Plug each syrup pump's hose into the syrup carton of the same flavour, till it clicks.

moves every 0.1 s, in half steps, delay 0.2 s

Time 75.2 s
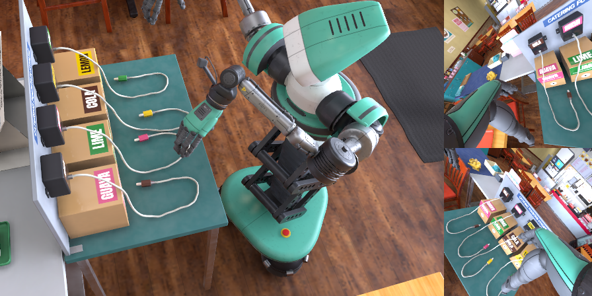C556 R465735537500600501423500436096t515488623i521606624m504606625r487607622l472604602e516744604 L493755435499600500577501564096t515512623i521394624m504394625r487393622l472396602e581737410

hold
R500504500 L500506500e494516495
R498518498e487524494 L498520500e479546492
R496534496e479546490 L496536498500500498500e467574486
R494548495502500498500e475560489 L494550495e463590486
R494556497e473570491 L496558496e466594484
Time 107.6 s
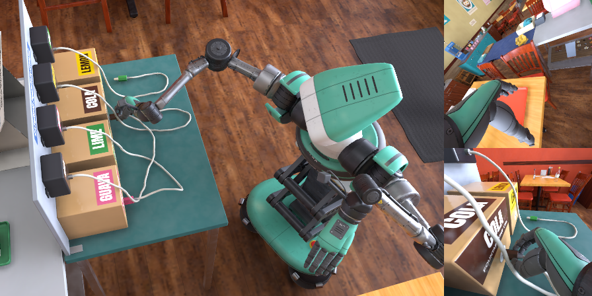C556 R418843518440579494485495599015t514535623i523566626m505564626r490543556l478542551e508795557 L580777367499600500558501582096t515512623i521394624m504394625r487393622l472396602e661780373

R469500477
R475498478
hold
hold
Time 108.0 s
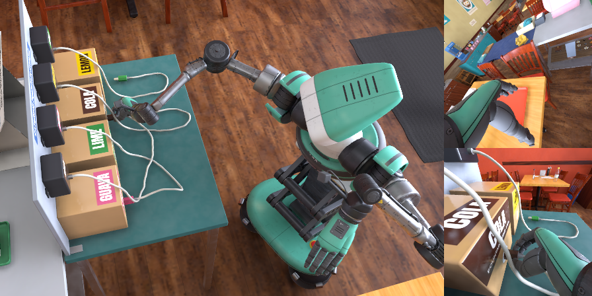C556 R415843516440580495486495599014t513537623i523566626m505565626r490543556l478542551e506794553 L580777367499600500558501582096t515512623i521394624m504394625r487393622l472396602e661780373

hold
R489500492
R500500502
R505500505
R505500505
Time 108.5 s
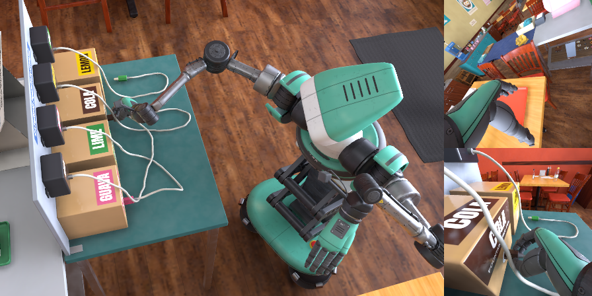C556 R415843516440580495485495599014t513537623i523567626m505565626r490543556l478542551e506795553 L580777367499600500557501582096t515512623i521394624m504394625r487393622l472396602e661780373

R506498503
R504498503
Rt502523491i498484495
Rt503526489i498483494m499484492
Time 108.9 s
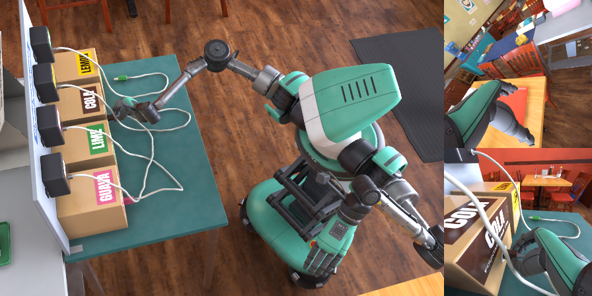C556 R416843517439579493483496599015t515535624i524566626m506564626r490543556l478542551e507796556 L579778367499600500557501582096t515512623i521394624m504394625r487393622l472396602e661780373

Rt503525489
R502498502t502517494i498489497m500490495r500499502l500499501
R500498502t500499499i499500499m500502498r500497504l501499503
Rt499487500i500508499m501509499r500499506l501498507
Rt499485500i500509499m500511499r500499505l501499505
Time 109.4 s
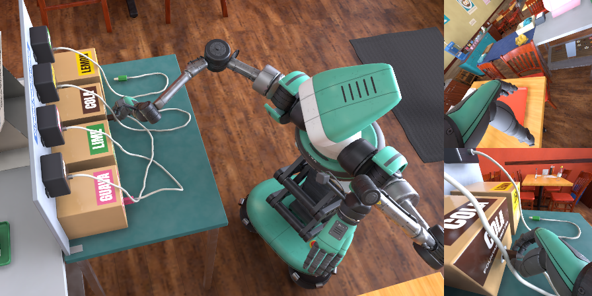C556 R416844517439579493483496598015t516534624i525565626m506563626r490543556l478541551e508796557 L579778367499600500557501582096t515512623i521394624m504394625r487393622l472396602e661780373

Rt500486500i499509500
R502498500t500494500i499503500m500504500r500500502l500500502
R508490501t500499501i499500501m500500501r500500502
R518480505r500500502l500500502
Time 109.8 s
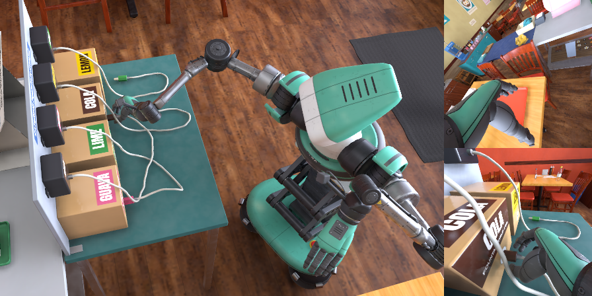C556 R416843518439579493483496598038t515521624i524573625m506573625r490541563l479540557e508796557 L579778367499600500558501582096t515512623i521394624m504394625r487393622l472396602e661780373

R531464511t500501500r500500502
R542450514
R555442522r500499501
R566444534500498500500r500499501l500499501
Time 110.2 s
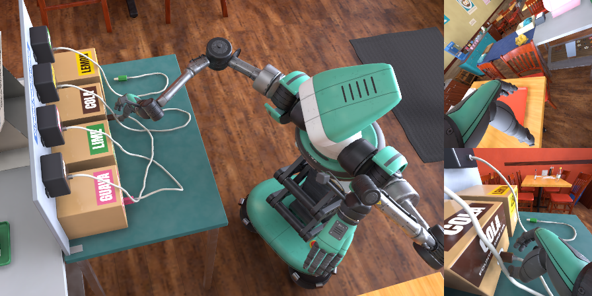C556 R421838519439579493483496598039t515520625i523573626m506573626r490541565l478540559e511797562 L579778367499600500557501582096t515512623i521394624m504394625r487393622l472396602e661780373

R572462549497490504500
R571484563496482512500
R564510570496476516500
R558528569496476516500
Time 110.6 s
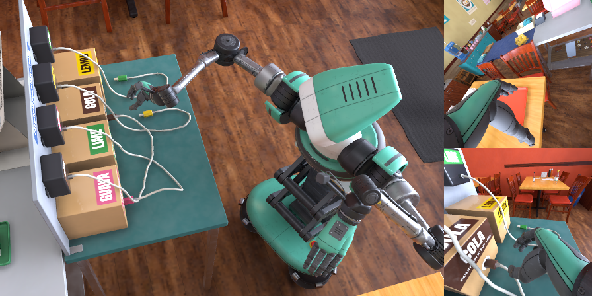C556 R433828526438578490480496598039t515520624i523573626m506573626r490540566l478539560e518803573 L579778367499600500557500582096t515512623i521394624m504394625r487393622l472396602e661780373

R546542559496484512500
R534548545497492506500
R520544527
R508534513
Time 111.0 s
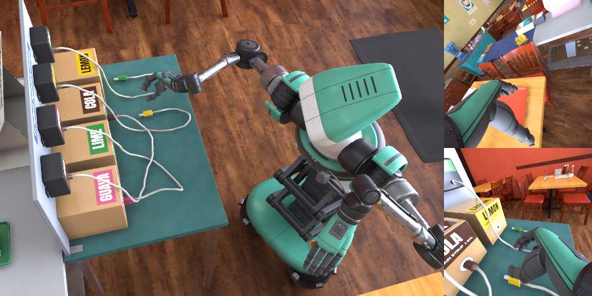C556 R445833539433571478466497594039t515520624i523573626m506573626r490540566l478539560e540822587 L579778367499600500558501582096t515512623i521394624m504394625r487393622l472396602e661780373

R501520504
R502508502
hold
R500500500
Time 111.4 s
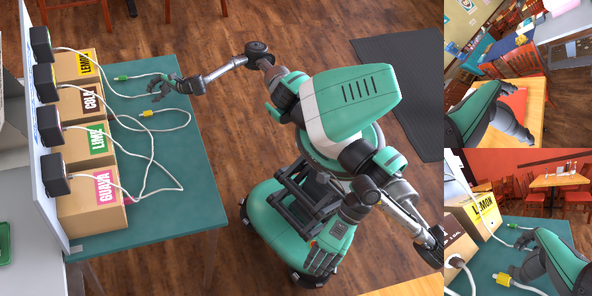C556 R447840543433571477465497593039t515520624i523573626m506573626r490540566l478539560e548825590 L579778367499600500557501582096t515512623i521394624m504394625r487393622l472396602e661780373

hold
hold
hold
R502502488e492486501
R504508474502498500500e486474502
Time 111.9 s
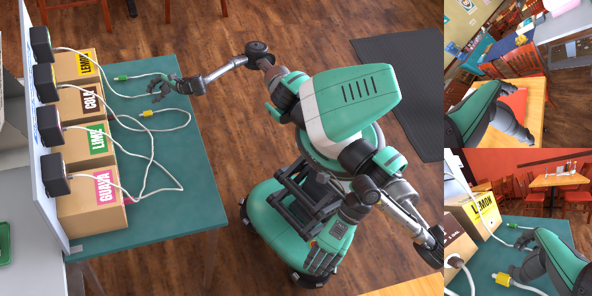C556 R447840543433571477465497593039t515520624i523573626m506573626r490540566l478539560e548825590 L579778367499600500557501582096t515512623i521394624m504394625r487393622l472396602e661780373

R504520462
R502530458500498500500
R499540465500498500500
R495546479e479474495
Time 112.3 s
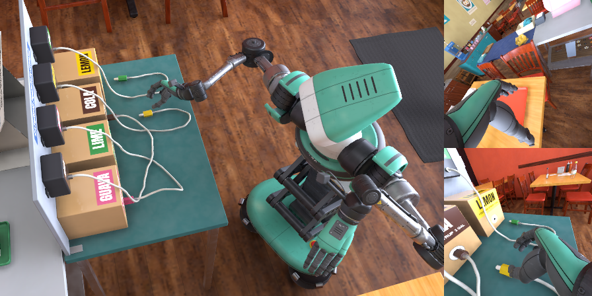C556 R448844536433571476463496593039t515520624i523573626m506573626r490540566l478539560e543820589 L579778367499600500557501582096t515512623i521394624m504394625r487393622l472396602e661780373

R495540491e484472498
R496528497t500502501i500496500m500496500
R498516500t500504501i500495500m500495500
R498504500t500505500
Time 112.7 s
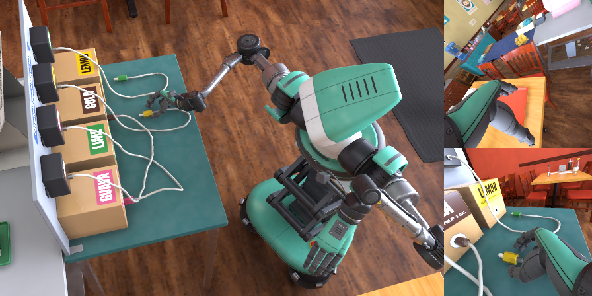C556 R447852533434571476463496593038t515520624i523573626m506573626r490540566l478539560e540816589 L579778367499600500557501582096t515512623i521394624m504394625r487393622l472396602e661780373

R500504500i500497499m500497499
Rt501512497i500493498m500493498r500500498l501501498
Rt500503500i500496500m500496500r500501500l501500500
Rt500503500i500497500m500496500r500500501
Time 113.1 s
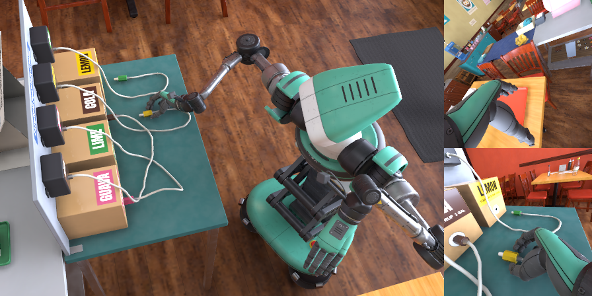C556 R447853533433570476463496593026t515526624i523566625m507569625r490540566l478539560e539816588 L579778367499600500557501582096t515512623i521394624m504394625r487393622l472396602e661780373

Rt499496501i500503501m499496501r500500501
Rm499495500
hold
Rm500494500
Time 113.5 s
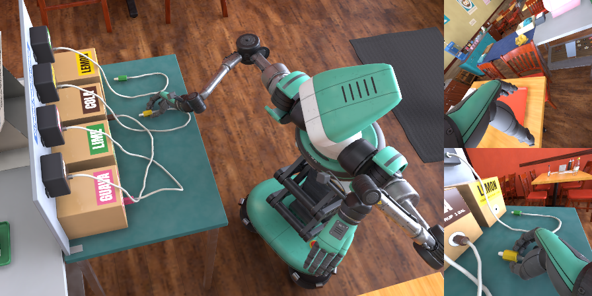C556 R447853533433570476463496593024t515526624i524567626m507565625r490540566l479539560e539816588 L579778367499600500557501582096t515512623i521394624m504394625r487393622l472396602e661780373

hold
Rm500495500
Rt501512498i500494499m499496498r500500499l500501499
Rt502523494i499489497m499492496r500500497l500500497
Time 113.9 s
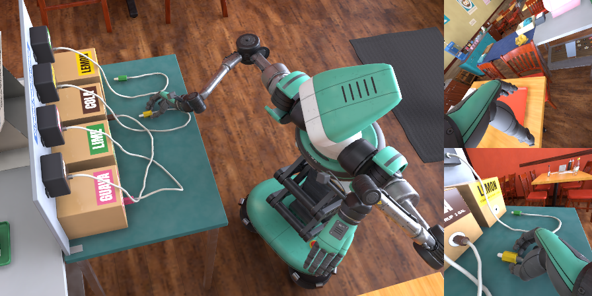C556 R447853533433570476463496593025t515525625i524568626m507561626r490540566l479539560e539816588 L579778367499600500557501582096t515512623i521394624m504394625r487393622l472396602e661780373

Rt503530489i498485495m499488493
Rt502527490i498487496m499486494r500500497l501500497
Rr500500497l501501497
Rr500500497
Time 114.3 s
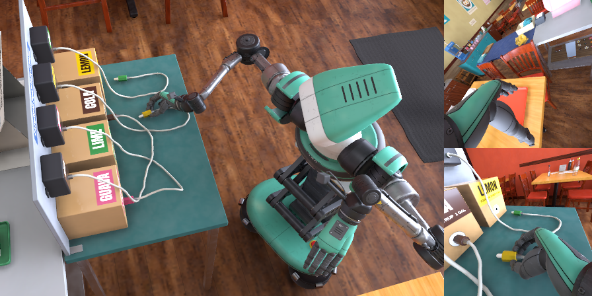C556 R447853533433570476462496593015t516532623i523563625m507562625r490540564l479539557e539816588 L579778367499600500557501582096t515512623i521394624m504394625r487393622l472396602e661780373

Rt503526490i498487496m499484493r500500497l500500498
R500502502i498486496r500500497l500500498
R499486506
R494468515t503527489i498486495r500501497l500501498
R483450532t502524491i498487496m499485493l500501498
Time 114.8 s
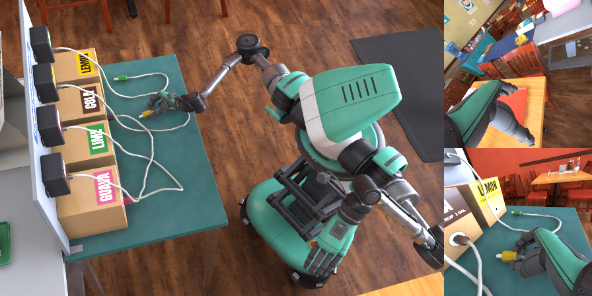C556 R447853533433571476462496593015t515532624i524563625m507561626r490540560l479540554e539816588 L579778367499600500557501582096t515512623i521394624m504394625r487393622l472396602e661780373

R473442548500504500500t502519494i498490497m499487495
R462456565500514500500r499501499l500501499e500506498
R450478576500526500500t502521493i498489496m498487494e483502491
R440496580500532502500t503524491i498488496m499486493r499501499l500501499e472490488
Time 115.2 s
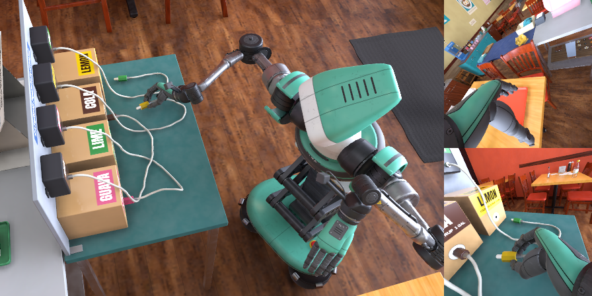C556 R442843541433571478465496594015t515531624i524562626m507561627r490541557l479541552e542816589 L579777367499600500557501582096t515512623i521394624m504394625r487393622l472396602e661780373

R436504577500530502500t503527489i498487495m499485492r500502499e464486483
R432506563500520500500t503528489i498486495m499484492e461482480
R430506546500510500500e461482478
R442506526e468486481
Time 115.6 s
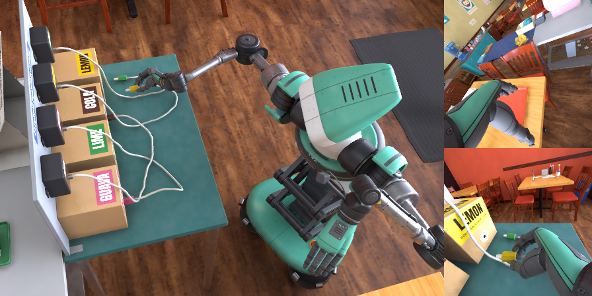C556 R429842558430571492485497599015t515531624i524562625m507561627r490542556l478542551e535814586 L579778367499600500558501582096t515512623i521394624m504394625r487393622l472396602e661780373

R460502512502502502500
R479502503
R490500499t503525491i498488496m501486493
Rt502520494i499490497m501489495
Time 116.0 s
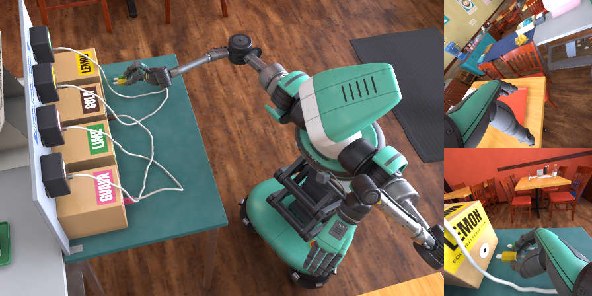C556 R419843563430571494488496599014t515532624i524562625m505560626r490543556l478542551e530812583 L579778367499600500557501582096t515512623i521394624m504394625r487393622l472396602e661780373

R500498500t502520493
Rm499488494
hold
hold
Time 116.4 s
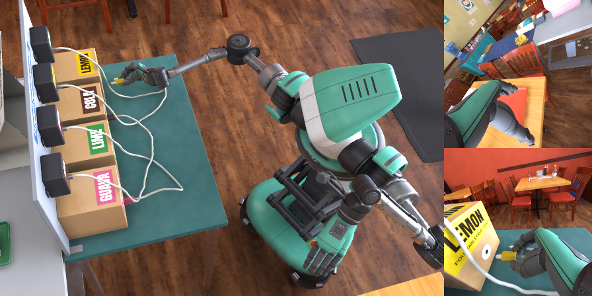C556 R417843563429570494488496599015t515531624i525562625m507560627r490543556l478542551e529811582 L579778367499600500557501582096t515512623i521394624m504394625r487393622l472396602e661780373

R493500503500502498500
R487498506499504496500
R485498508499506496500
R483498508501508496500
